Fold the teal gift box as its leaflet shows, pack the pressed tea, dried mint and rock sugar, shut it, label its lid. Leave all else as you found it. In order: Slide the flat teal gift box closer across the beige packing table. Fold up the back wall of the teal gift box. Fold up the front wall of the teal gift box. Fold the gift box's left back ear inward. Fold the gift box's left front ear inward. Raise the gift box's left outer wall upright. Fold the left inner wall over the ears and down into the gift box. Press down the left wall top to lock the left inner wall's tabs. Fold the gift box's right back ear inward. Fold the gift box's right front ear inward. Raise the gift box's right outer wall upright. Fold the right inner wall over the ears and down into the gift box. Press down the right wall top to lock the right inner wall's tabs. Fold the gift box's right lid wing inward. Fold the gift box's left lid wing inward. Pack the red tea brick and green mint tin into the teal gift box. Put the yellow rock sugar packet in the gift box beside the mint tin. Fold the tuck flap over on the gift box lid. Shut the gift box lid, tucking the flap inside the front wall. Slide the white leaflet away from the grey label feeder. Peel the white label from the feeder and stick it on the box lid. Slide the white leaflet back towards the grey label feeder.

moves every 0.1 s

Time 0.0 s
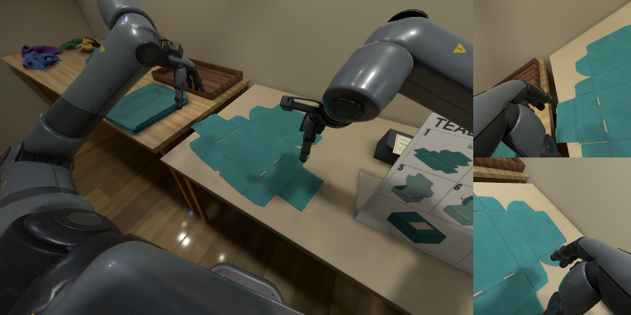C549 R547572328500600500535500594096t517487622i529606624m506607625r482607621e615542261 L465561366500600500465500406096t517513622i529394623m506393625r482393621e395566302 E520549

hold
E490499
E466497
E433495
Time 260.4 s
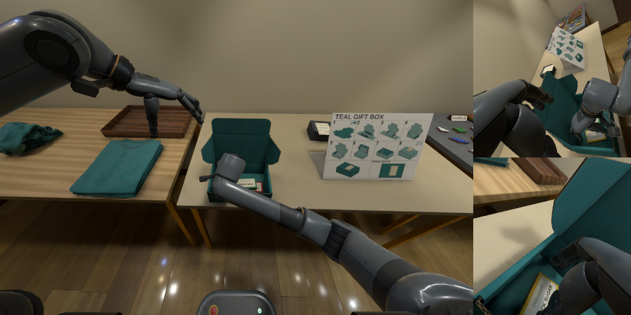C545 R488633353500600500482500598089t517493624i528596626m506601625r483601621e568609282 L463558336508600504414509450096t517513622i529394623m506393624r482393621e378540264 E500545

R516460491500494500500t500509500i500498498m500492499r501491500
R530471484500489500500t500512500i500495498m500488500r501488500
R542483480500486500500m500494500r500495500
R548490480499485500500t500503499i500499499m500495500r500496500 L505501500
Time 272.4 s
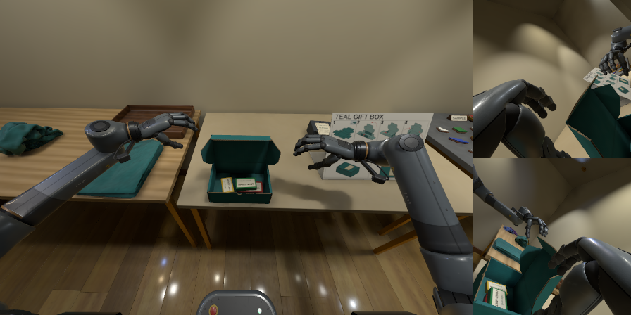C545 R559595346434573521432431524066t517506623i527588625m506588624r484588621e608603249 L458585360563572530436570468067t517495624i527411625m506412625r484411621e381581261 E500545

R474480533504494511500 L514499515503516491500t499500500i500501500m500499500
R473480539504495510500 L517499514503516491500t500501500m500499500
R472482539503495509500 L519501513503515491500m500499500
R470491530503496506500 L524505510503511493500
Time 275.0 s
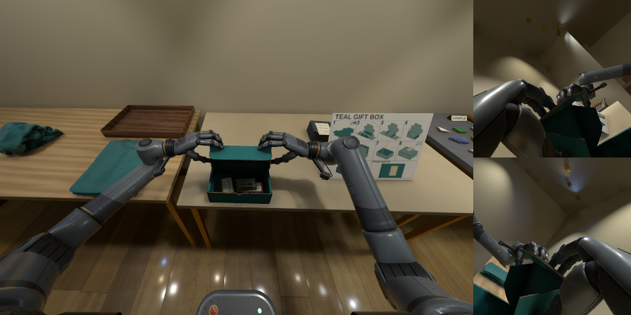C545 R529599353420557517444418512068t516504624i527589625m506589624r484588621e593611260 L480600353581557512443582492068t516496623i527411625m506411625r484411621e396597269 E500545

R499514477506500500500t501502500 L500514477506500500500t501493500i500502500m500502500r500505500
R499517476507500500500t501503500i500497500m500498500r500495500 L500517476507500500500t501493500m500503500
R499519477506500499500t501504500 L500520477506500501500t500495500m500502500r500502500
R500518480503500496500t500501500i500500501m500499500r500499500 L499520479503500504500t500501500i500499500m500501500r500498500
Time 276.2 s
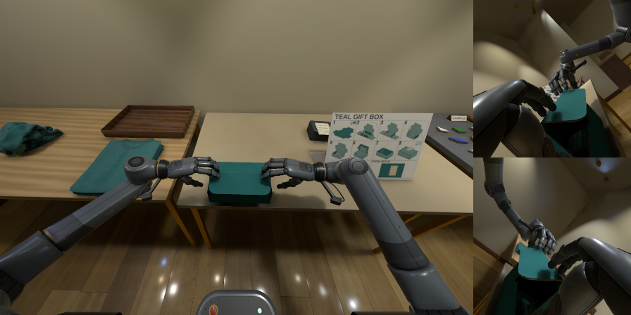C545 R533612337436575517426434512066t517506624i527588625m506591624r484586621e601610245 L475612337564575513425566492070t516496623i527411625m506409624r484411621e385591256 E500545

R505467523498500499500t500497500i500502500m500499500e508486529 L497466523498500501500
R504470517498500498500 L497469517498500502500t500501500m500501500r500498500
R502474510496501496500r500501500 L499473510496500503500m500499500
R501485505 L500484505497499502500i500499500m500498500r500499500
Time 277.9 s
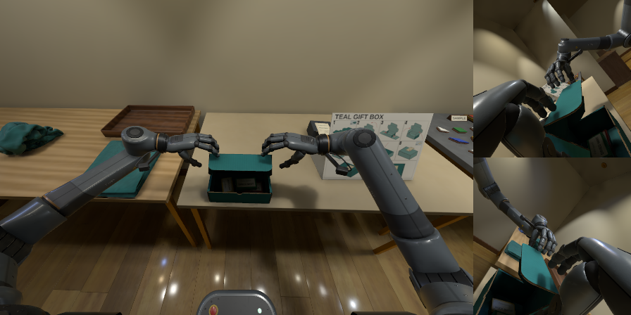C545 R531592345441579515423439521069t517504624i527589625m506590624r484590621e605603258 L476600350559581508420559488064t517494623i527413625m506413624r484413621e385583269 E500545

R467461505499513497500 L514519545497499506500t500487500i499511500m500512500r501512500
R465471504498514497500 L513521546497498507500t500488500i500501500m500512500r501512500
R462486501498516496500 L514522546497498507500t500490500m500512500r501512500
R460500498498518496500 L515519545497499507500t500491500m500510500r501507500
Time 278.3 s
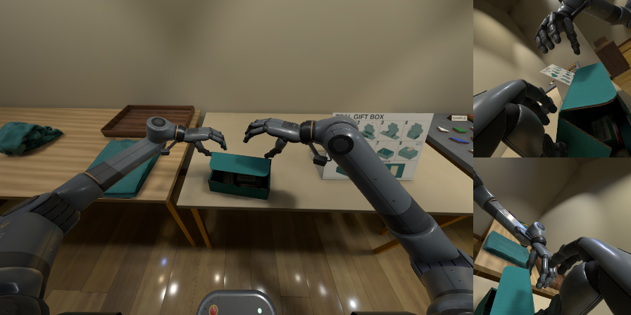C545 R516583346451584524426445539069t517504624i527590625m506590624r484590621e607598263 L482609368552586504416552484041t517479624i527415624m506429625r485429621e398582285 E500545

R458506495499519497500 L515519542497499506500t500493500i500498500m500505500r500505500
R457507494499519497500 L517520537498498506500t500502500i500503501m500499500r500498500
R457508495499519497500 L520526526499498505500t500499499i500505500m500499499
R460508496499518497500 L523531515499499503500i500505500
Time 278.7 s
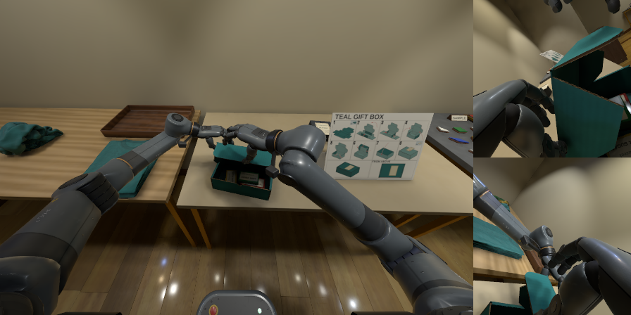C545 R498587345463587533437450559069t517504624i527590625m506590624r484590621e597604270 L489619382545589502412544482037t517478623i527418625m506431624r485428621e415581299 E500545

R475504497500512498500 L527536503t500495499i500505500m500502500r500501500
R491502499 L529537496m500502500r500502500
R500508500 L524535492t501498500i500503500m500502500r500503500
R502516503 L519540488t500503502m500502500
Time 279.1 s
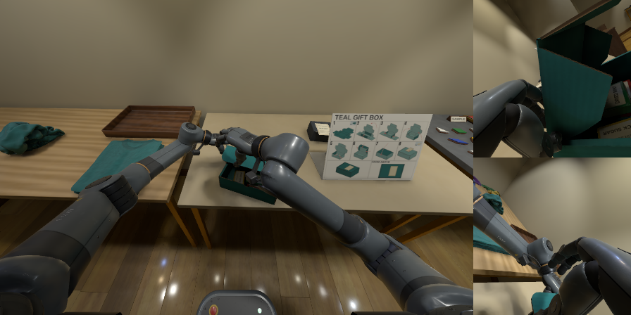C545 R494589345467587536441451564069t517504624i527590625m506590624r484590621e590608274 L499628383546589503413546481022t518463619i527417625m506432624r485431621e425585302 E500545

R502520506 L512537488
R502520507 L507534489
R502520507499500500500 L505533491t499514505
R502501504 L501503504499500500500 B500500500
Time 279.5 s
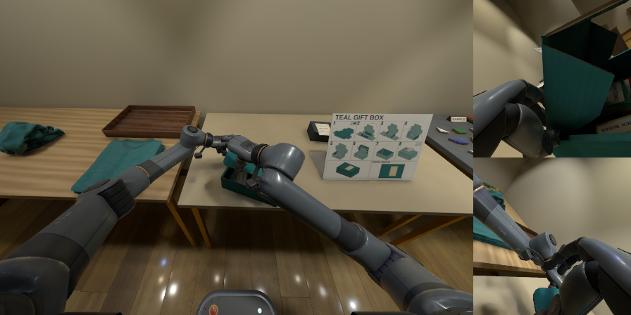C545 R495597346467587536440451564069t517504624i527589625m506590624r484590621e591610269 L501628381547588504414547480020t518458617i527415625m506429625r485431621e424587300 E500545

L502503503
L502505502500500500500
R499500501 Lt499508503i500504500m500502500r500502500
L499508499t499507503i500505500m500503500
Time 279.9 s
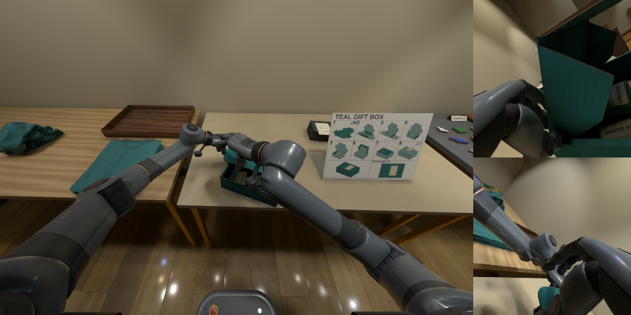C545 R494594345467587536440451564069t517504624i527590625m506590624r484590621e590609270 L501627382547588504414547480019t518463620i526421625m506435624r486432621e423586300 E500545

R500501501 L499507499m500502500r500502500
hold
L499505499
hold
L499504500
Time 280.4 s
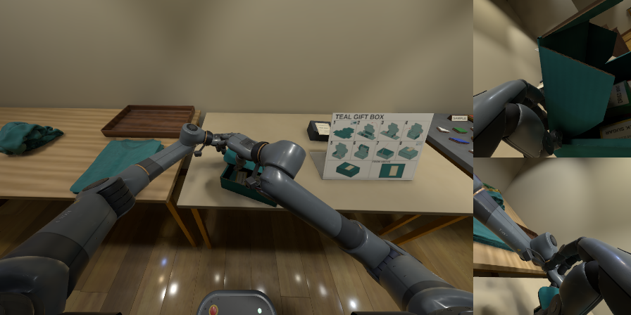C545 R494594345467587536441451564069t517504624i527590625m506590624r484590621e590609269 L501627381547588504414547480018t518463620i526421625m506436624r486434621e423586300 E500545

L499503500
L499502500t499505502i500505499m500502500r500502500
R500500501 L500502499t499504502
Lt500503502
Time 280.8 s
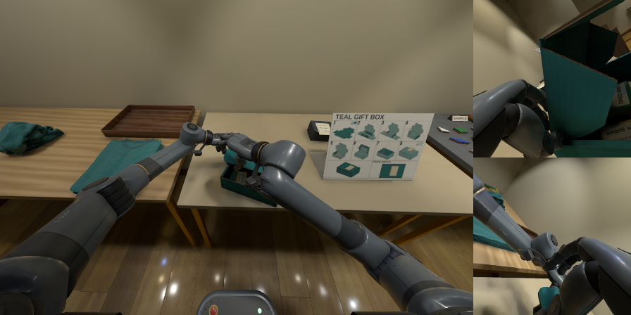C545 R494594345467587536441451564069t517504624i527590625m506590624r484590621e590609269 L501626381547588504414546480018t518465621i526424625m506437624r486435621e423585300 E500545

L499503499t500501501m500501500r500501500
L498501500
L497499501t500503501
L493498503t500501500i500504500m500502500r500502500
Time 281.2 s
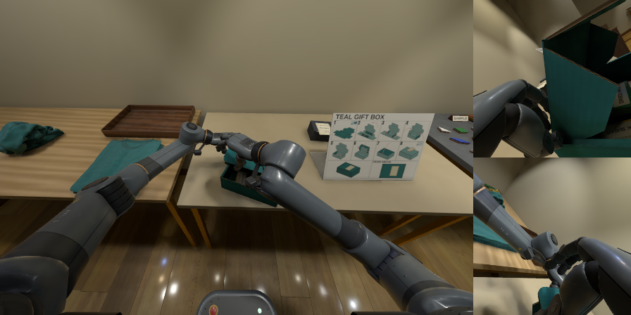C545 R494594345467587536441451564069t517504624i527590625m506590624r484590621e590609269 L500626382547588503414546480017t518465622i526425624m506438624r486436621e423585300 E500545

L488497507
L484497512t499502501i500503500
L484496516t499508502i499507500m500493500r500495500
L486496517
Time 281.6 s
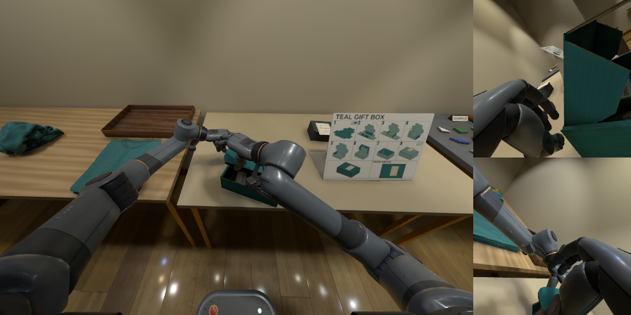C545 R494594345467587536440451564069t517504624i527590625m506590624r484590621e590609269 L494624387547588503414547480020t517470623i526431624m506436624r486435621e425583302 E500545

L492498511i500504500
Lr500499500
L499500500
hold
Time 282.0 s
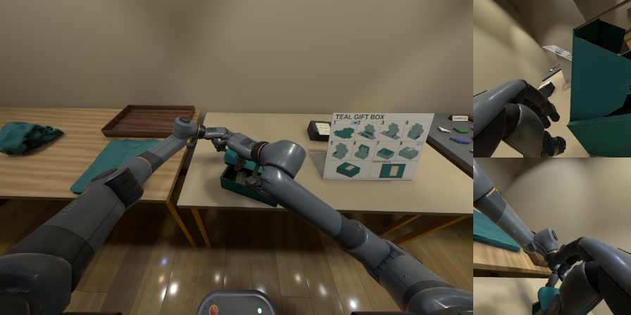C545 R494594345467587536441451564069t517504624i527590625m506590624r484590621e590609269 L492624389547588503414546481024t517473624i525433624m506433624r486433621e428581303 E500545

hold
L500500501
L499498503
L497497505
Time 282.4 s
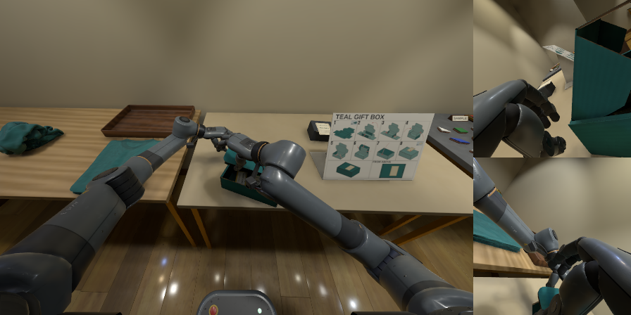C545 R494594345467587536441451564069t517504624i527590625m506590624r484590621e590609269 L492624390547588503414546480024t517473624i525433624m506433624r486433621e429581304 E500545

hold
L500499501
hold
hold
L499500500
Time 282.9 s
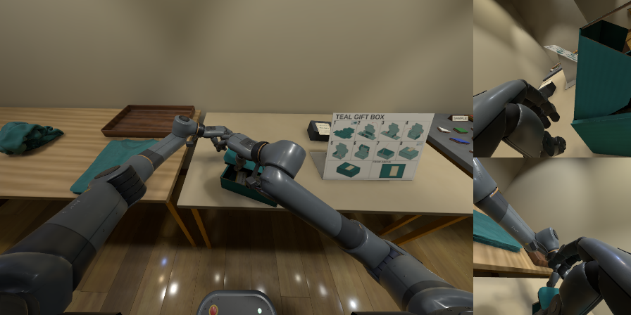C545 R494594345467587536441451564069t517504624i527590625m506590624r484590621e590609269 L492623391547588503414546480024t517473624i525433624m506433624r486433621e430580304 E500545

R499500500 L498500500 B500500499
R498500499 L498500499 B501500497
R498500498 L497500499 B501500495
R498500498500499500500 L497500499500499500500 B501500492
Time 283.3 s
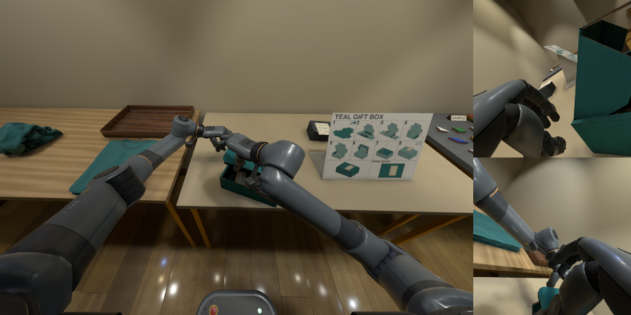C545 R494594345467587536440451564069t517504624i527590625m506590624r484590621e589609269 L491623391547588504414546480024t517473624i525433624m506433624r486433621e430580304 E500545

R497500498 L496500498 B501500490
R495499498500499500500 L493500497500499500500 B502500488
R493500497500498500500 L489500497500498500500 B503500487
R490500497500497500500 L487501496500498500500 B503500485
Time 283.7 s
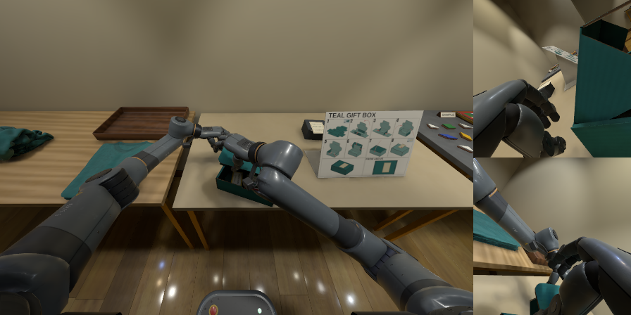C545 R492594344466587535439451563069t517504624i527590625m506590624r484590621e589609270 L488623390546588505414546479024t517473624i525433624m506433624r486433621e425581303 E500545

R488500496500497500500 L485500495500498500500 B503500483
R488500495500497500500 L483500494500497500500 B503500482
R487499495500497500500 L482499494500497500500 B504500481
R485500495500497500500 L480500493500497500500 B504500480
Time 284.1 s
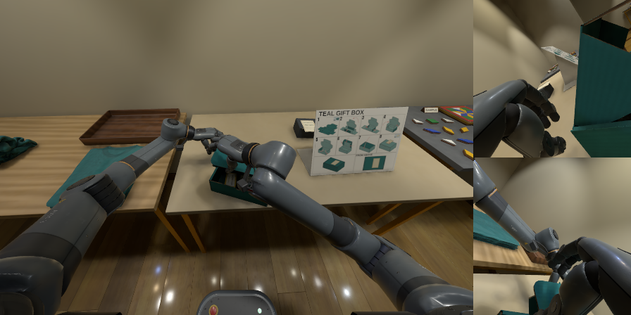C545 R486594342465587533436451560069t517504624i527590625m506590624r484590621e586609272 L480623387546589506415546475024t517473624i525433624m506433624r486433621e416582299 E500545

R484501494500497500500 L478500493500496500500 B504500478
R484500493500496500500 L476501493500496500500 B504500477
R483499492500496500500 L476500491500496499500 B504500477
R482499493500496500500 L475500490500496499500 B505500477
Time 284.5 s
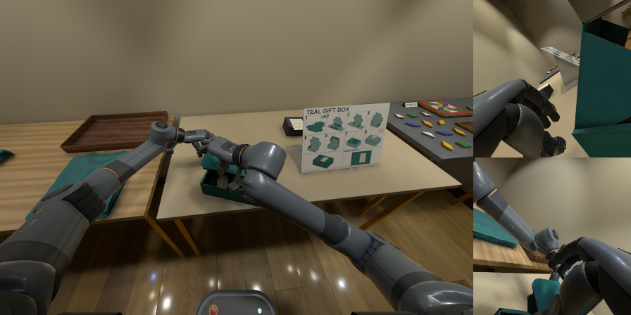C545 R479594339463588532433452556069t517504624i527590625m506590624r484590621e582609275 L471623384546588509417546470024t517473624i525433624m506433624r486433621e407583292 E500545

R481500492500495501500 L474500490500496500500 B505500476
R481500492500495500500 L474500490500495500500 B505500475
R481500491500495500500 L474500489499495500500 B504500475
R481499490500495500500 L474499488499496500500 B504500476
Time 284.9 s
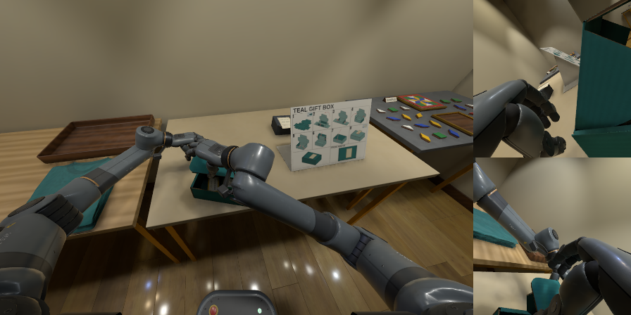C545 R471594335461587529429452552069t517504624i527590625m506590624r484590621e578609278 L459623380545588512419546464024t517473624i525433624m506433624r486433621e398584284 E500545

R481500490500495500500 L473499488500496500500 B504500476
R481500490500496500500 L473501487500495500500 B505500477
R481500491500496501500 L474501487500495500500 B505500478
R482500490500495501500 L475500487500496500500 B504500478
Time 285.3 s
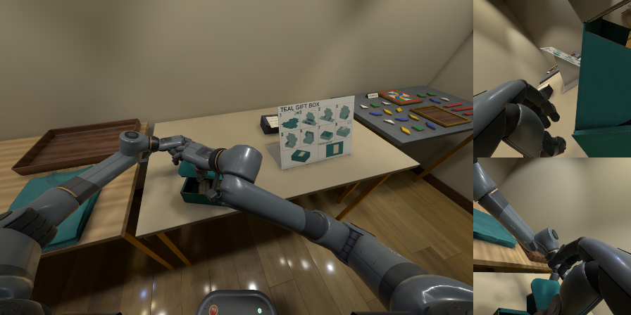C545 R462594331459587526426451547069t517504624i527590625m506590624r484590621e573609280 L448623375544588515422546459024t517473624i525433624m506433624r486433621e390583276 E500545

R484500490500495500500 L476499487500496500500 B504500479
R484499489500496500500 L478500487500496500500 B504500480
R484500490500496500500 L478500488500496500500 B504500482
R485500491500496500500 L479500489500496500500 B503500483
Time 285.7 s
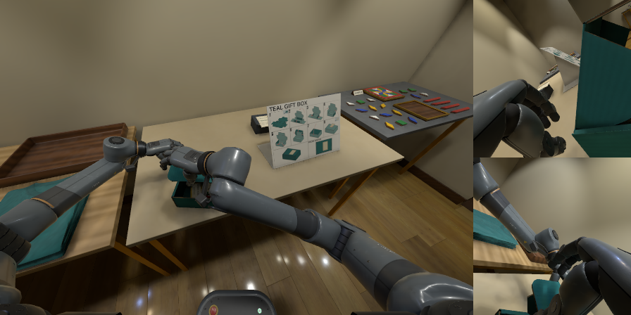C545 R455594327457587523423451542069t517504624i527590625m506590624r484590621e569609282 L438623370543588518424546454024t517473624i525433624m506433624r486433621e385581268 E500545

R487500492500496500500 L481500488500497500500 B503500485
R488499492500497500500 L483500489500497500500 B502500486
R489499492500497500500 L485500490500497500500 B502500488
R490500493500497500500 L486500491500497500500 B502500490
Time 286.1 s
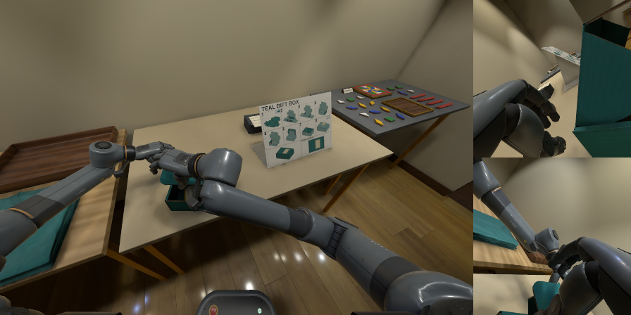C545 R450594324456587521421451538069t517504624i527590625m506590624r484590621e565608284 L430623365542588521427546450024t517473624i525433624m506433624r486433621e381580261 E500545

R491500494500497500500 L488500492500498500500 B502500492
R493500495 L490500494500498500500 B501500494
R495500496500499500500 L492500495 B501500496
R496500497500499500500 L494499496500499500500
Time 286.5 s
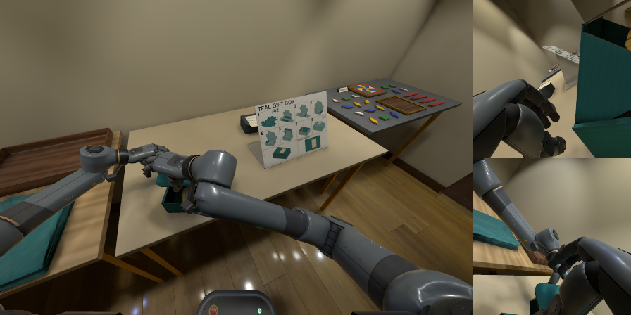C545 R446595321456588520420452536069t517504624i527590625m506590624r484590621e564608285 L426623362541588522428546448024t517473624i525433624m506433624r486433621e379578257 E500545

R496499498 L495500497
R497500499500499500500 L496500498500499500500
R498500499 L497500498
hold
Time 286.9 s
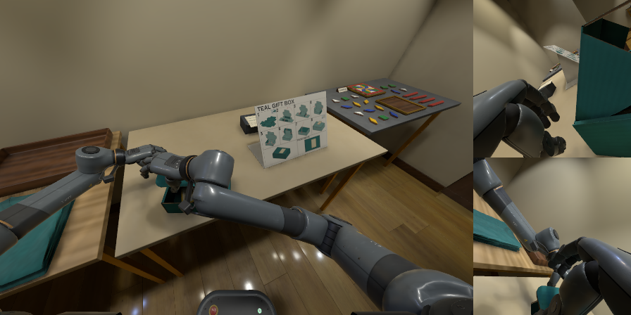C545 R445595321456588519419452534069t517504624i527590625m506590624r484590621e563607285 L424623362541588522429546447024t517473624i525433624m506433624r486433621e379578255 E500545

hold
hold
R507494507500508500500 L502502512500507500500
R514489513500516500500 L504504522499514501500
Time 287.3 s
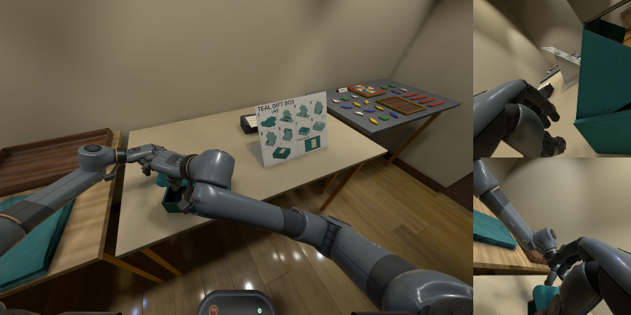C545 R447593323457588523422452540069t517504624i527590625m506590624r484590621e562608285 L424624365543588520425547452024t517473624i525433624m506433624r486433621e380579259 E500545

R517487516500519500500 L509505526499516501500
R517488517500519500500e497500500 L516507523499514501500
R514496515500516500500e500499501 L528508515499512501500
R510504512500512500500 L539510507499509501500
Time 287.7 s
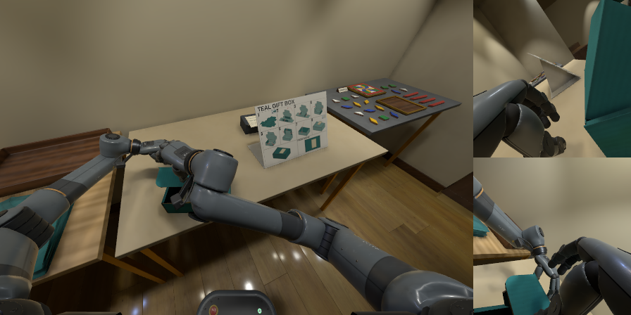C545 R453590329463588531434452557069t517504624i527590625m506590624r484590621e561609283 L431627372544589510417545466024t517473624i525433624m506433624r486433621e391582277 E500545

R505506506 L544512503500507501500
R501502501501502500500 L546513502500507501500
R500500500 L543513501500506500500
R500501500 L538513498500505500500
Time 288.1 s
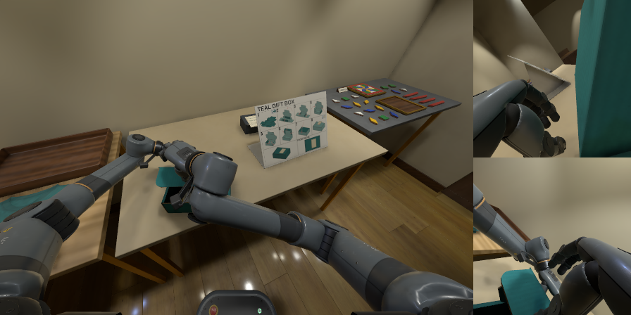C545 R454591331465587534437451561069t517504624i527590625m506590624r484590621e560610283 L450632372544589505414544475024t517473624i525433624m506433624r486433621e398585283 E500545

R500508501 L529512494
R500515503 L520510490
R500517503 L510506489
R499517502 L503502490500500500500
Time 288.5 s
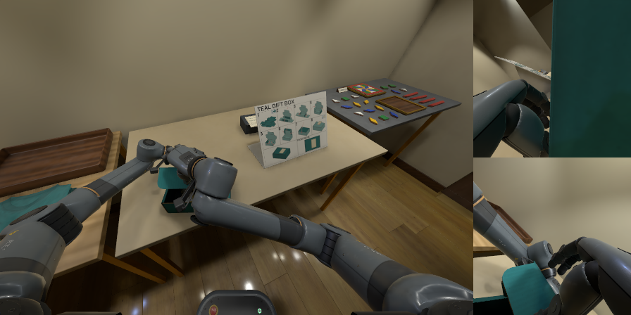C545 R454597332465587534437452561069t517503624i527590625m506590624r484590621e562611281 L460636369544590504413544477024t517473624i525433624m506433624r486433621e398588282 E500545

R500517503
R500517505
R500517508 L500500500
R500516508
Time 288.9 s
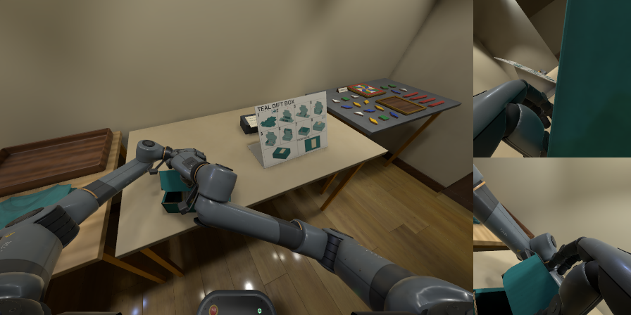C545 R454604334465588534437452561070t517503624i527590625m506590624r484590621e563613278 L459636368544590504413544477024t517473624i525433624m506433624r486433621e397588281 E500545

R500516503
R500516498t499501500
R500517495
R500517495
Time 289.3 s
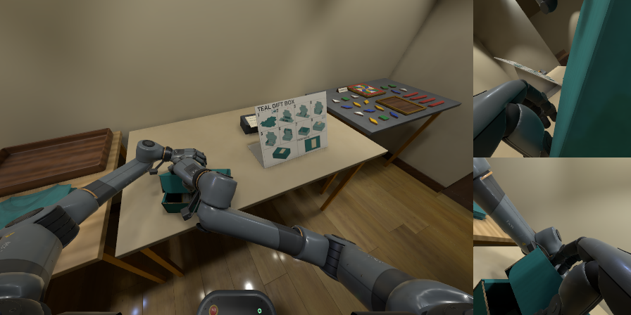C545 R454610333465588534437452561070t517503624i527590625m506590624r484590621e565615275 L459636368544589504413544477024t517473624i525433624m506433624r486433621e397588281 E500545

R500517496t498501500
R500517496
R500517496
R500516496
